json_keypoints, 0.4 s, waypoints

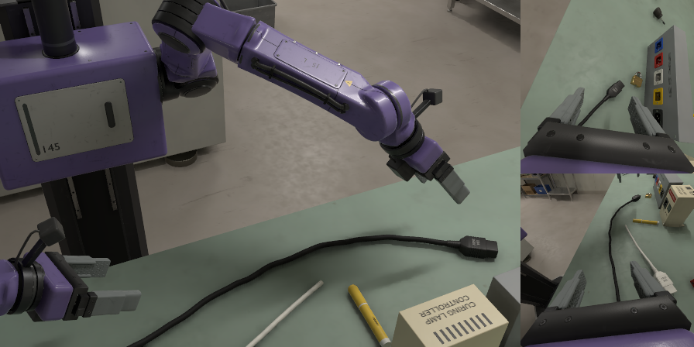R 544 -9 134, -22 81 -55, 94 32 10, 80. L 528 557 137, 13 62 -77, 97 7 23, 80. Camera 1137 -20 777, -73 29 -62, 37 93 0
{"right": {"points": [570.4, -106.3, 199.5, 497.2, -25.3, 128.9, 591.3, 6.7, 138.8]}, "left": {"points": [512.0, 481.7, 229.9, 576.6, 560.0, 148.7, 479.6, 553.1, 126.2]}}

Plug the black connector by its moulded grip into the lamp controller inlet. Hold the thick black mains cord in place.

{"right": {"points": [580.0, -74.4, 173.6, 507.7, -4.9, 92.1, 598.3, 26.3, 94.7]}, "left": {"points": [513.5, 497.4, 173.8, 597.5, 560.7, 98.9, 508.8, 596.0, 90.5]}}
